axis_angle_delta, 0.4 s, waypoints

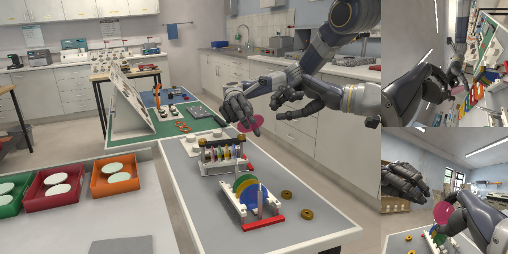R 428 -132 1033, -2 84 -55, 57 46 68, 50, tips 16 11 124, 24 81 126, 6 73 125, -10 43 56, -22 42 51. L 367 -111 1072, 82 -35 -46, 4 82 -57, 18, tips 14 -31 124, 24 -63 126, 6 -64 125, -10 -40 66, -21 -39 59. Base. Camera 712 428 1274, -21 -91 -35, -96 25 -8

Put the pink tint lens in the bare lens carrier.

right position: 0.0 0.0 0.0; rotation: 0.75 -0.40 0.53 0.3; gripper: 3.6; thumb: 0.0 1.1 -0.1; index: 0.0 -0.5 0.0; middle: 0.0 -0.7 -0.2; ring: 0.0 -0.1 0.0; little: 0.1 0.0 0.1
left position: 3.3 -1.4 -1.7; rotation: -0.84 -0.43 -0.34 4.1; thumb: 0.0 0.0 0.0; index: 0.0 0.0 0.0; middle: 0.0 0.1 0.0; ring: 0.0 0.0 0.0; little: 0.0 0.0 0.0
base: 0.0 0.0 0.0
